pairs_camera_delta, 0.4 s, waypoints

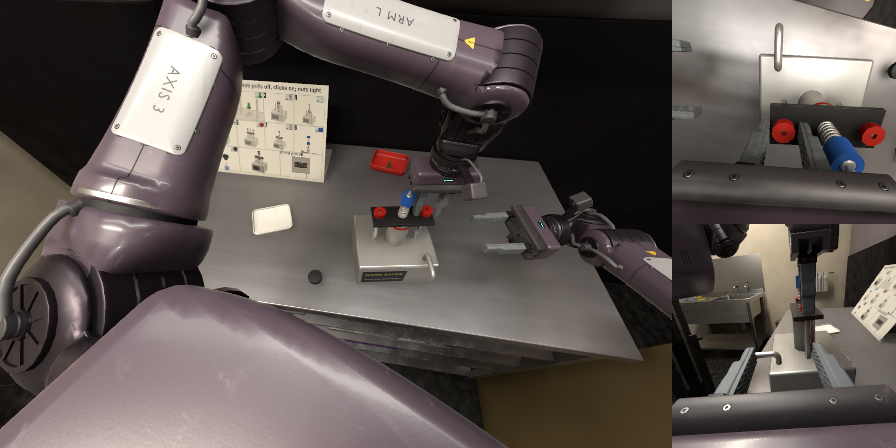R 315 20 513, -100 4 1, -3 -81 59, 64. L 193 -31 512, 1 59 81, -100 0 1, 32. Base. Camera 608, 0 -59 -81

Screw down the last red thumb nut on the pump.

R: position x=+0 y=+0 z=+0 rotation rx=-0.1 ry=-0.1 rz=+0.0 | L: position x=+0 y=+0 z=+0 rotation rx=-0.3 ry=-32.4 rz=-44.6 | base forward=+0 left=+0 turn_left=+0.0
